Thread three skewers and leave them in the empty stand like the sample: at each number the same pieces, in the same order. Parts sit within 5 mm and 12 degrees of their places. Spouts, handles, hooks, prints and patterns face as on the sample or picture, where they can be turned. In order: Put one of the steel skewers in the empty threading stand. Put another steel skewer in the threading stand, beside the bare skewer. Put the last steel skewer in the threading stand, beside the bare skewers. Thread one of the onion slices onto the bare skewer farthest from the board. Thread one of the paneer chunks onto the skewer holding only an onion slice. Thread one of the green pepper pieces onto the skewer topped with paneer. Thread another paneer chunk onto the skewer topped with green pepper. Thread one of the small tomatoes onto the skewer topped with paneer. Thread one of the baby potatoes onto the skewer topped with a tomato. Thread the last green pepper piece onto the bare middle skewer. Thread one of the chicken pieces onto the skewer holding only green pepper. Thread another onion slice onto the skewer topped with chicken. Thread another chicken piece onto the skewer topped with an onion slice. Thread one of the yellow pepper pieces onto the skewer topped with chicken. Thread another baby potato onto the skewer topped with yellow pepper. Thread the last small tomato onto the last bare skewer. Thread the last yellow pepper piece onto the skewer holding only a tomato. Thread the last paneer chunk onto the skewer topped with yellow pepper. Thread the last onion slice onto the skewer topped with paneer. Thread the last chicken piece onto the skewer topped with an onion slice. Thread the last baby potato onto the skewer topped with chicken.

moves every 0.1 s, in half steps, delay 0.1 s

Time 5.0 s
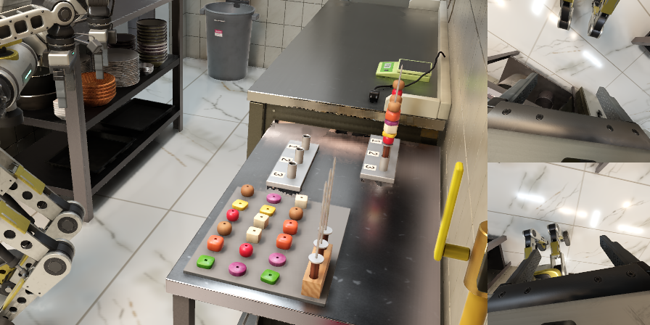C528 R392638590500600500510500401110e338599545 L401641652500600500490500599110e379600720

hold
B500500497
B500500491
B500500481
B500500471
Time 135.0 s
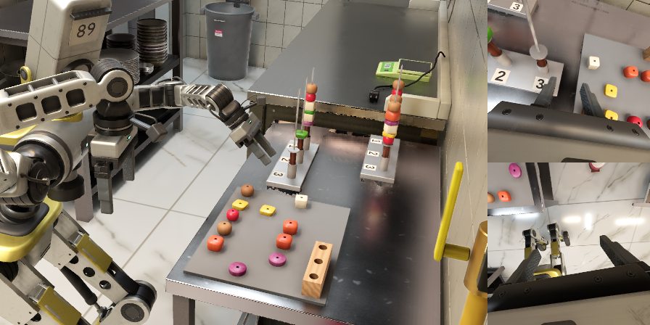C528 R447638475500600500487500401110e384599444 L525681597568571480471500404045e450663669

L514512389
L512510391
L512510391500498500500
L512510391
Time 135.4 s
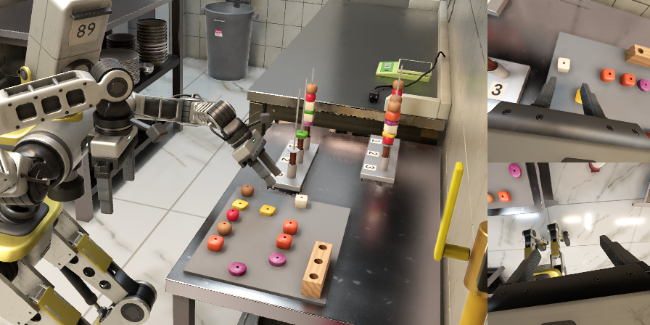C528 R447638475500600500487500401110e384599444 L528683574568571480471500404045e466669651

L514512389
L514512392
L514510392
L512510394
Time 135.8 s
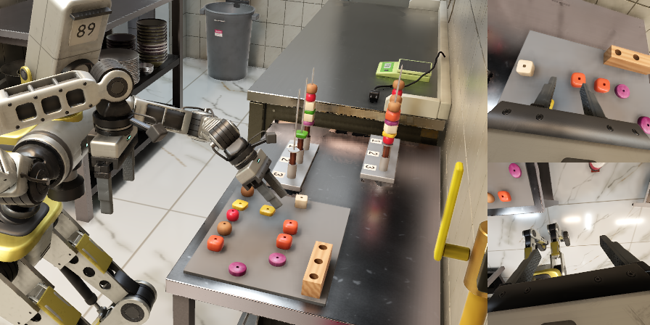C528 R447638475500600500487500401110e384599444 L531686550568571481472500404045e476671630

L511510401
L510508419
L507504440
L502504469
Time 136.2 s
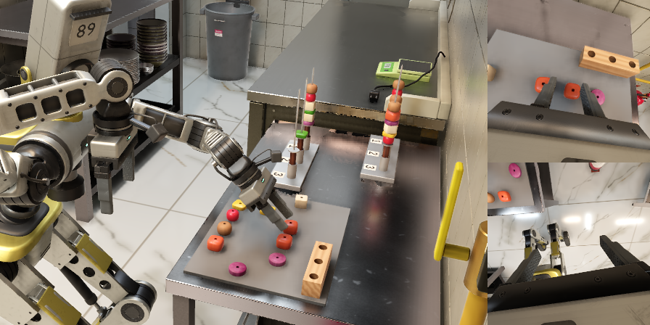C528 R447638474500600500487500401110e384599444 L533688531568571481472500404045e479670610

hold
L501500501
hold
hold
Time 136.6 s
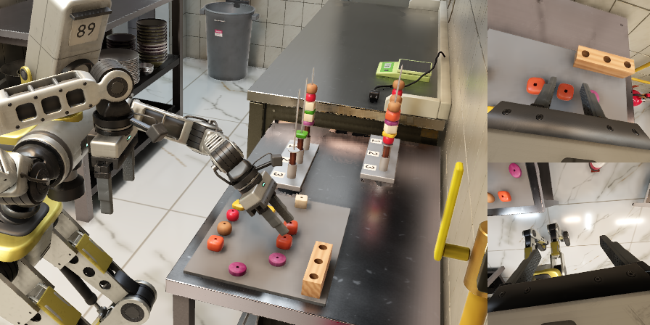C528 R447638475500600500487500401110e384599444 L533688529568571481472500404045e479669606

hold
L500516500500498500500e499500504
L500534500e499502507
L501544501500498500500e500500508
L501544501e499506507
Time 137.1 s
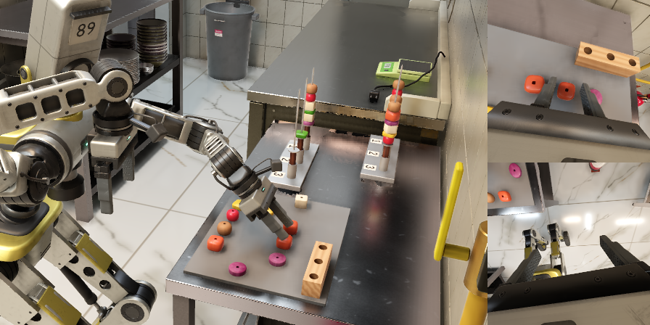C528 R447638475500600500487500401110e384598444 L533692529568571481473500404045e479669607

L500534500e497508506
L500524500
L500512500
hold
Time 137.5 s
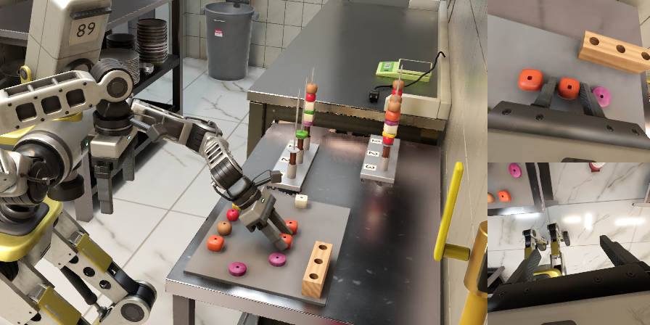C528 R447638475500600500487500401110e384598444 L533698529568571481473500404045e479671608

hold
L500500500500500500497
hold
L500500500500500500497
